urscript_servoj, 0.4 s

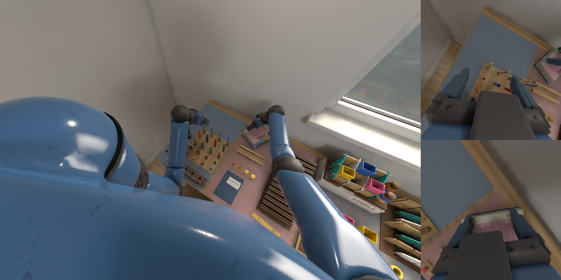R joints -15 46 42 15 -71 -42, 710 7 826, 22 31 -93, 81 -58 0, 84. L joints 15 2 129 9 -97 -3, 510 300 943, 57 0 -82, 13 -99 9, 94. Torso joints 645. Base. Camera 92 29 1555, 47 22 -86, 43 -90 0
servoj([-0.2590, 0.7961, 0.7380, 0.2592, -1.2397, -0.7398]) # right
rq_move(27) # right
servoj([0.2696, 0.0364, 2.2459, 0.1528, -1.6948, -0.0499]) # left
rq_move(0) # left
set_torso([0.645])
set_base([0.000, 0.000, 0.0000])

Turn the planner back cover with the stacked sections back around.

servoj([-0.2618, 0.7956, 0.7380, 0.3526, -1.3619, -1.1388]) # right
rq_move(52) # right
